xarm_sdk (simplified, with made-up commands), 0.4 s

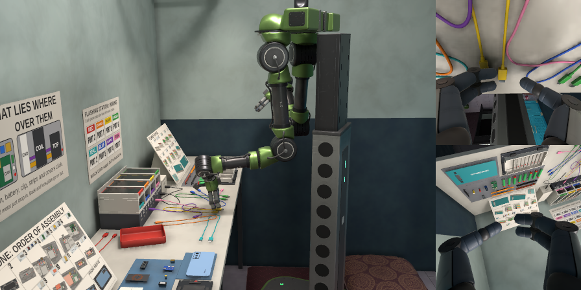R 420 -454 346, 57 46 -68, -40 88 26, 19, tips 0 -19 130, 12 17 131, -12 18 130. L 329 248 20, -16 -17 -97, 35 -93 10, 35, tips 0 26 130, 12 -25 131, -12 -26 131. Base. Camera -522 1917 735, 44 -87 -23, -89 -45 -3
right.set_servo_cartesian([420.3, -454.0, 345.9, 158.8, 43.2, -170.5])
right.set_gripper_position(130)
right.move_thumb(0.0, -18.8, 129.8)
right.move_index(11.5, 17.5, 130.7)
right.move_middle(-11.5, 17.9, 130.5)
left.set_servo_cartesian([329.0, 247.9, 19.8, 174.0, 12.0, 19.7])
left.set_gripper_position(235)
left.move_thumb(0.0, 26.4, 129.9)
left.move_index(11.5, -25.4, 130.8)
left.move_middle(-11.5, -25.7, 131.0)
base.move(0.0, 0.0, 0.0)

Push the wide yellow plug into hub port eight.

right.set_servo_cartesian([420.5, -453.9, 345.8, 158.8, 43.2, -170.5])
right.move_thumb(0.0, -19.0, 129.9)
right.move_index(11.5, 17.6, 130.7)
right.move_middle(-11.5, 17.9, 129.7)
left.set_servo_cartesian([326.5, 254.7, 5.1, 173.9, 11.7, 19.5])
left.set_gripper_position(240)
left.move_thumb(0.0, 26.7, 129.9)
left.move_index(11.5, -25.9, 130.7)
left.move_middle(-11.5, -26.3, 131.0)
base.move(0.0, -0.1, 0.0)
